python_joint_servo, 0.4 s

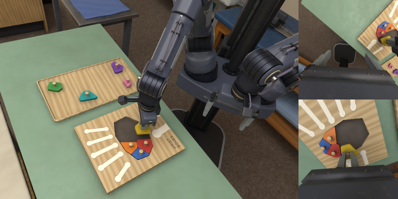R joints -11 35 -26 99 -7 45 54, 471 -281 77, -1 0 -100, -86 -51 0, 13. L joints -40 38 -3 80 -15 75 43, 445 -37 240, 0 0 -100, 0 -100 0, 110. Torso joints 518. Base. Camera 946 -198 787, -64 -11 -76, -35 93 16
right.servo_j([-0.195, 0.612, -0.453, 1.736, -0.128, 0.788, 0.944])
right.gripper.move(0.013)
left.servo_j([-0.692, 0.665, -0.050, 1.393, -0.256, 1.310, 0.744])
left.gripper.move(0.110)
torso.move(0.518)
base.move(0.000, 0.000, 0.000)

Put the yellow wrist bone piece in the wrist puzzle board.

right.servo_j([-0.186, 0.652, -0.440, 1.730, -0.122, 0.757, 0.937])
right.gripper.move(0.000)
